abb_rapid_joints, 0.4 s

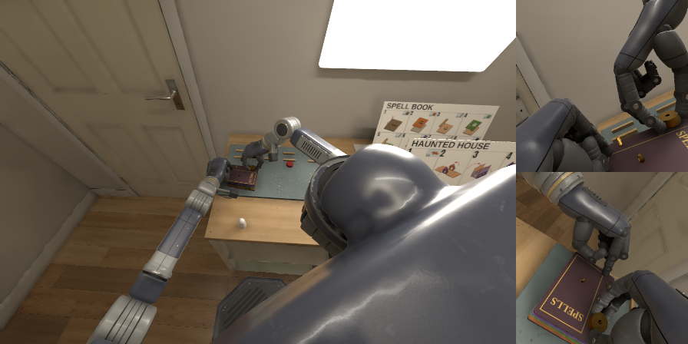R joints 87 57 -84 95 78 -66 -35, 451 -344 69, 0 0 -100, 80 59 0, 16, tips 14 33 123, 24 64 125, 6 65 125, -10 40 60, -21 40 54. L joints -16 37 -50 61 4 -12 36, 515 -272 61, 27 -58 -77, -60 52 -61, 0, tips 21 -44 80, 17 -48 125, 6 -43 74, -10 -40 66, -22 -39 60. Torso joints 573. Base. Head -41 52. Camera 89 -52 628, 46 -41 -79, -66 -75 0
T_ROB_R: MoveAbsJ [86.9,57.0,-84.5,95.2,77.6,-66.4,-35.0], vmax, fine, tool0;
T_ROB_R: g_MoveTo 16.4;
T_ROB_R: Set_thumb [14.4,33.0,123.3];
T_ROB_R: Set_index [24.5,64.1,125.1];
T_ROB_R: Set_middle [5.7,64.5,124.6];
T_ROB_R: Set_ring [-9.8,40.5,59.6];
T_ROB_R: Set_little [-21.2,39.8,54.1];
T_ROB_L: MoveAbsJ [-16.2,37.0,-49.7,60.8,4.5,-12.2,36.0], vmax, fine, tool0;
T_ROB_L: g_MoveTo 0.0;
T_ROB_L: Set_thumb [20.8,-43.9,80.3];
T_ROB_L: Set_index [17.1,-48.0,124.6];
T_ROB_L: Set_middle [6.2,-43.3,74.5];
T_ROB_L: Set_ring [-10.1,-40.1,66.3];
T_ROB_L: Set_little [-22.4,-39.1,59.9];
Set_torso [573.0];
Set_base [0.0,0.0,0.0];
Set_head [-41.3,51.7];

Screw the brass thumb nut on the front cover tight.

T_ROB_R: MoveAbsJ [89.1,46.5,-88.4,110.8,33.7,-71.6,24.9], vmax, fine, tool0;
T_ROB_R: g_MoveTo 1.4;
T_ROB_R: Set_thumb [17.2,47.6,118.5];
T_ROB_R: Set_index [22.3,54.0,122.1];
T_ROB_R: Set_middle [5.8,56.8,121.6];
T_ROB_R: Set_ring [-9.8,41.9,56.4];
T_ROB_R: Set_little [-21.2,40.8,52.1];
T_ROB_L: MoveAbsJ [-16.3,37.0,-49.7,60.4,4.4,-12.1,36.0], vmax, fine, tool0;
T_ROB_L: g_MoveTo 0.2;
T_ROB_L: Set_thumb [20.7,-44.0,80.2];
T_ROB_L: Set_index [17.0,-45.4,123.7];
T_ROB_L: Set_middle [6.5,-43.1,74.4];
T_ROB_L: Set_ring [-10.2,-40.1,66.2];
T_ROB_L: Set_little [-22.2,-39.0,60.5];
Set_head [-41.2,51.7];
